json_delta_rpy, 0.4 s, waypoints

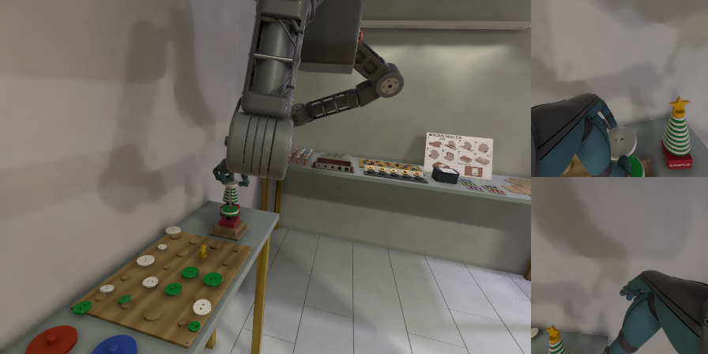R 259 -304 266, 31 52 -79, 95 -20 24, 96, tips 15 -12 123, 21 106 124, 4 106 125, -13 107 122. L 249 -28 169, 17 -35 -92, -97 -20 -10, 31, tips 15 -15 110, 16 -78 109, 7 -45 64, -10 -43 57. Base. Camera -83 799 479, 24 -92 -30, -96 -27 7

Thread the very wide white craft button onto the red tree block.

{"right": {"position": {"x": -0.2, "y": 0.0, "z": -0.1}}, "left": {"position": {"x": 0.2, "y": 0.0, "z": -6.0}, "grip": 0.17, "thumb": {"thumb_x": 0.8, "thumb_y": -10.5, "thumb_z": -1.4}, "index": {"index_x": 1.5, "index_y": 11.2, "index_z": -3.2}, "middle": {"middle_x": 0.0, "middle_y": 0.0, "middle_z": -0.1}, "ring": {"ring_x": 0.0, "ring_y": 0.0, "ring_z": -0.1}}, "base": {"forward": 0.0, "left": -0.1, "turn_left": 0.0}}
